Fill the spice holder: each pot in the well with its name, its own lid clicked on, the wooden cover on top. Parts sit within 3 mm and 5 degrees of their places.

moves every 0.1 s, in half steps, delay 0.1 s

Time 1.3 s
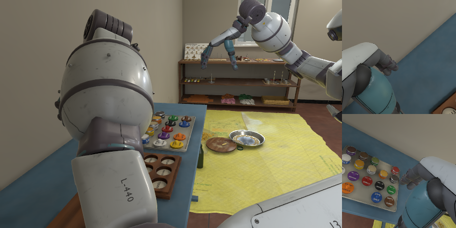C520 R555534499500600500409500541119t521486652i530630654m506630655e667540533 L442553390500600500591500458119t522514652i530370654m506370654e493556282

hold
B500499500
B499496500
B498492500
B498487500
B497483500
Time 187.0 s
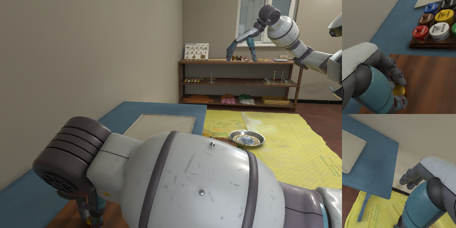C520 R601534565500600500409500541119t521486652i530630654m506630655e713540600 L455591342500600500554500416018t521459652i534421654m508421654e574557296

L511414536
L520420563t504464485i497519494
L525440586
L530464600
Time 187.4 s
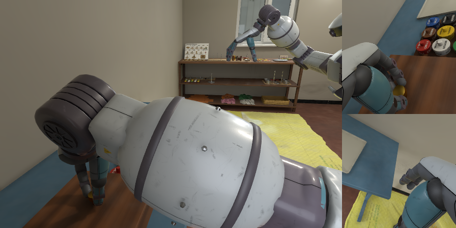C520 R601534565500600500409500541119t521486652i530630654m506630655e713540600 L457576349499600500555500416018t521459652i534421654m508420654e572553297

L532476603e488498510
L533488605e489502512
L534494607e483508518
L533498610e481510522
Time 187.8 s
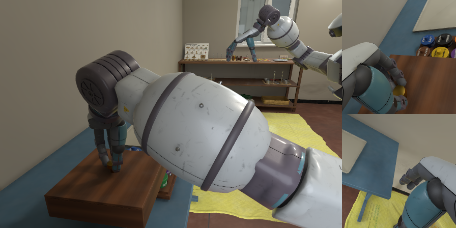C520 R601534565500600500409500541119t521486652i530630654m506630655e712540600 L463571369500600499555500416018t521459652i534421654m508421654e570554299

L532500608e479508523
L531498606
L533498605
L531500599
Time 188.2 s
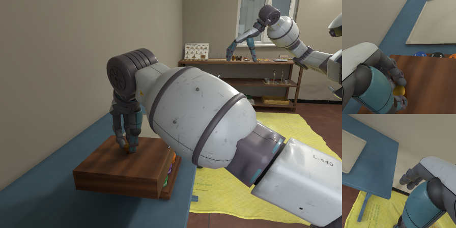C520 R601534565500600500409500541119t521486652i530630654m506630655e713540600 L470571391500600499555500416018t521459652i534421654m508421654e565556304

L528502587
L521506565
L514508543
L507506522
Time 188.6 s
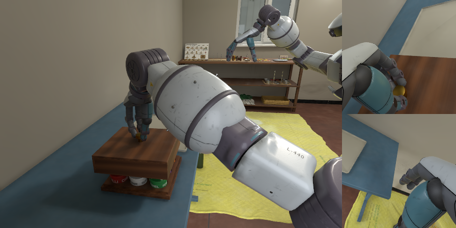C520 R601534565500600500409500541119t521486652i530630654m506630655e713540600 L475572409500600499554500416018t521459652i534421654m508421654e560559311

hold
hold
hold
L502512499500502500500
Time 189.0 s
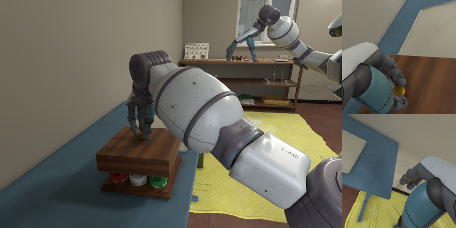C520 R601534565500600500409500541119t521486652i530630654m506630655e713540600 L476573412500600500555500416018t521459652i534421654m508421654e560559312

L504530499
L504548499500502500500e511508488
L502550499e511508488
L502540499t503465485i497519493
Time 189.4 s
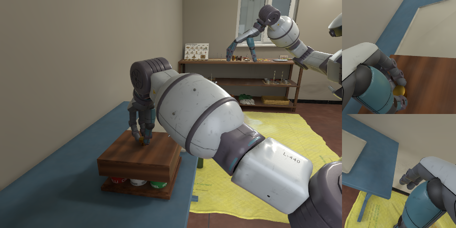C520 R601534565500600500409500541119t521486652i530630654m506630655e713540600 L476579412500600500554500416018t521459652i534421654m508421654e561561311

L502530499
L500518500
L500518500
hold
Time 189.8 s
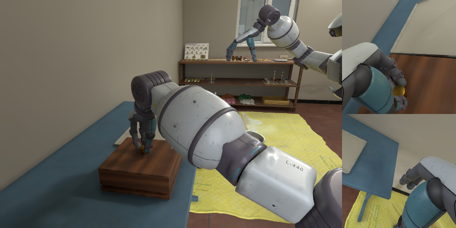C520 R601534565500600500409500541119t521486652i530630654m506630655e713540600 L476586412500600500553500415018t521459652i534421654m508421654e563562309

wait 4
L501500502t501481494i498510497m500510496
Lt500499500i500501500m500501500
Lt500501500i500499500m500499500
hold
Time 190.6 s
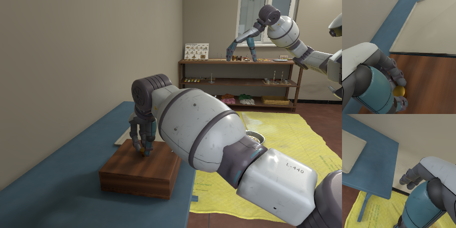C520 R601534565500600500409500541119t521486652i530630654m506630655e713540600 L476588412500600500554500416021t521462653i534421654m508420654e563563309

L500500500t500499500i500499500m500499500
Lt500499500i500499500m500499500
Lt500503499i500495500m500495500
Lt501507499i500495500m501493500
Lt501507499m501495500
Lt501504500m501499500
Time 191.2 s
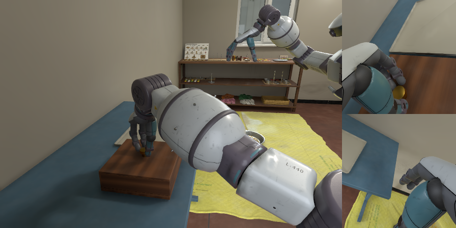C520 R601534565500600500409500541119t521486652i530630654m506630655e713540600 L476588412500600500553500415032t521467652i534415654m508414654e563563309

L500488500t500504501i500497500m500498500
L500468500t500506501i500494500m500495500
L505438492t500509501i499491500m500491500
L513412480t500510500i499489500m500490500
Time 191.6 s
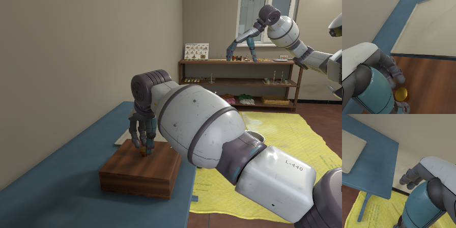C520 R601534565500600500409500541119t521486652i530630654m506630655e713540600 L476583412500600500553500415042t521473653i534411654m509410654e562562310

L526404459i500493500
L537416440i500496500m500497500e529460457
L539442436e534464454
L532464446e533474459
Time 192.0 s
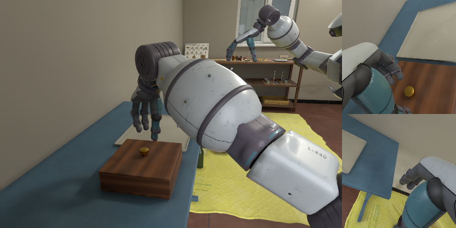C520 R601534565500600500409500541119t521486652i530630654m506630655e713540600 L482566403499600500554500416059t521481653i534402654m509402654e565556305

L520484468
hold
L502500499
hold
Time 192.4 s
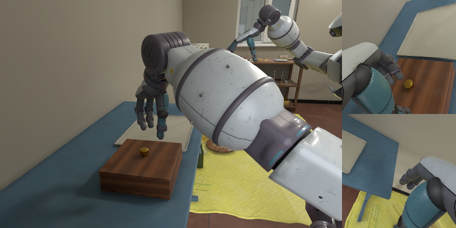C520 R601534565500600500409500541119t521486652i530630654m506630655e713540600 L486563397499600500553500415059t521482653i533402654m509402654e570553299

hold
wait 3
L499502498
hold
hold
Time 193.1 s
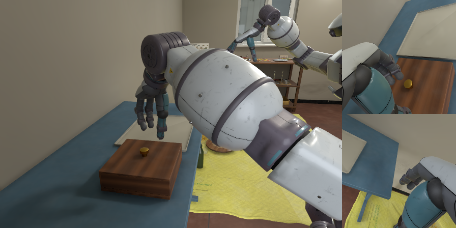C520 R601534565500600500409500541119t521486652i530630654m506630655e713540600 L486563397500600500553500415059t521482653i533402654m509402654e570553299

hold
hold
hold
hold
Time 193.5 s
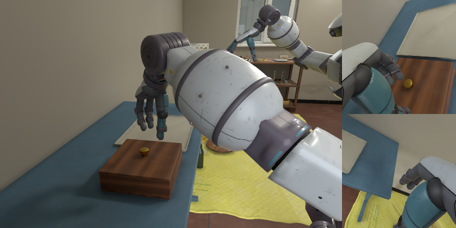C520 R601534565500600500409500541119t521486652i530630654m506630655e713540600 L486563397500600500553500415059t521482653i533402654m509402654e570553299

hold
hold
hold
hold
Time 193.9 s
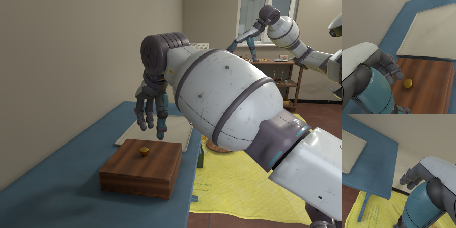C520 R601534565500600500409500541119t521486652i530630654m506630655e713540600 L486563397500600500553500415059t521482653i533402654m509402654e570553299

done
